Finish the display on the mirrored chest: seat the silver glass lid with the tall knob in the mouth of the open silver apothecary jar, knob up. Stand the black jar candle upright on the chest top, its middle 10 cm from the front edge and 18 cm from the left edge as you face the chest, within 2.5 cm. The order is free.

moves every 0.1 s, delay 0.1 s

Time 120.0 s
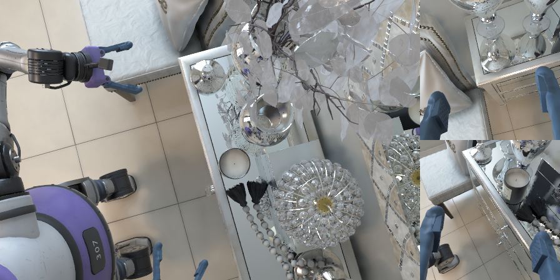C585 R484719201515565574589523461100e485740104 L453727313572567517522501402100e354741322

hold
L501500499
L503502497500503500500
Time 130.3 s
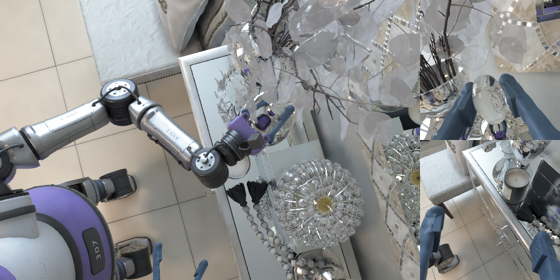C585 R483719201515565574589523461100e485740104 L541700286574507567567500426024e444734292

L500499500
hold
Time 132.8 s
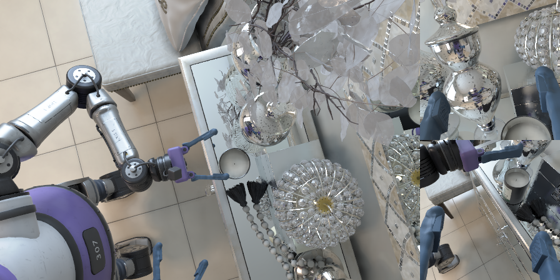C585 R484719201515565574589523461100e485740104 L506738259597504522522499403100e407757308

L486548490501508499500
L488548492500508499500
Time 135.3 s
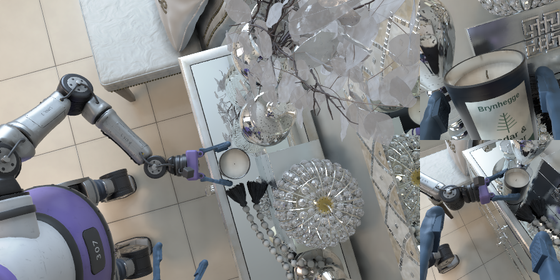C585 R484719201515565574589523461100e485740104 L518773254600501504504500400100e402765303

L509501500
L505500500
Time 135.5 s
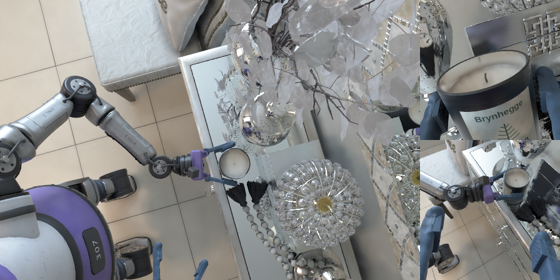C585 R484719201515565574589523461100e485740104 L520773254600501504504500400100e404765302

hold
hold
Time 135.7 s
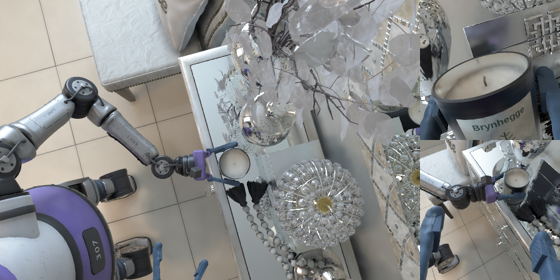C585 R484719201515565574589523461100e485740104 L521773254600501505505500400100e404765302

L500500500500500500480
hold
hold
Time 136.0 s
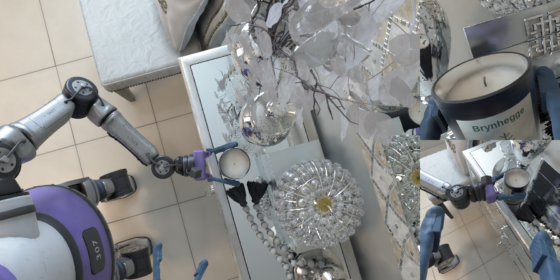C585 R484719201515565574589523461100e485740104 L521773254600501505505500400100e404765302

hold
hold
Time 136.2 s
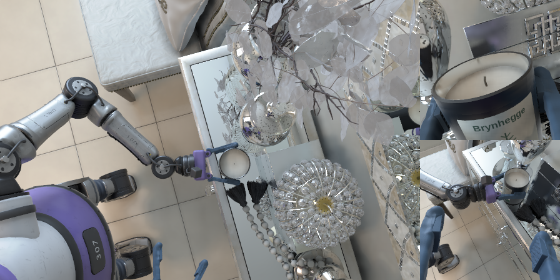C585 R484719201515565574589523461100e485740104 L521773254600501505505500400093e404765302

hold
L500499500
L500495500
L500491500
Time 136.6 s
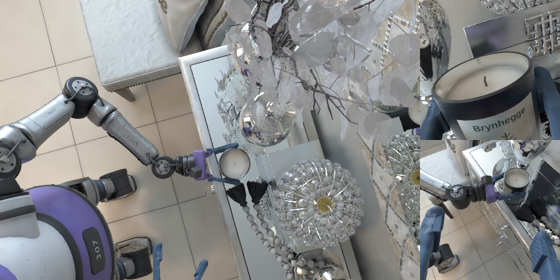C585 R484719201515565574589523461100e485740104 L521773254600502505505500400093e404765302

L500488500
L500488500
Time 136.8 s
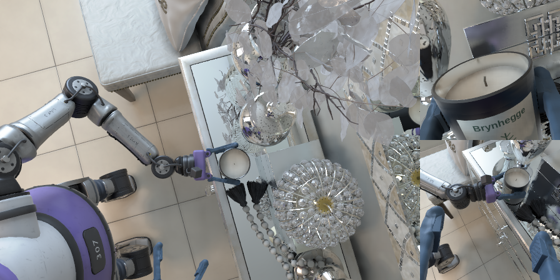C585 R484719201515565574589523461100e485740104 L521772254600502504504500400093e404765302

L500491500
hold
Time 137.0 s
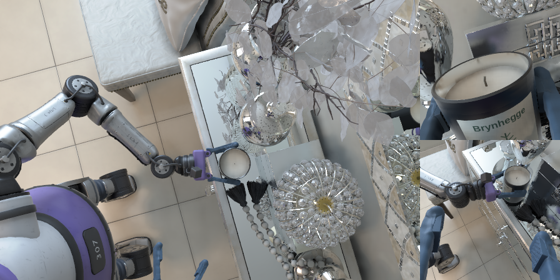C585 R484719201515565574589523461100e485740104 L521770254600502505505500400093e404764303

hold
hold
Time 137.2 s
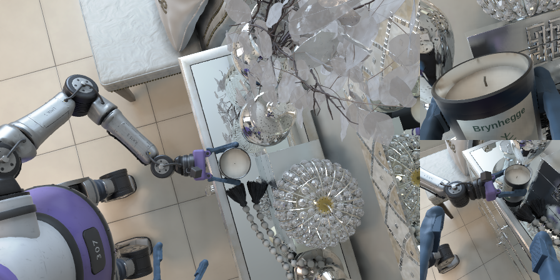C585 R484719201515565574589523461100e485740104 L521770254600502505505500400093e404764303

L494497507500498500500
L488496516500496500500
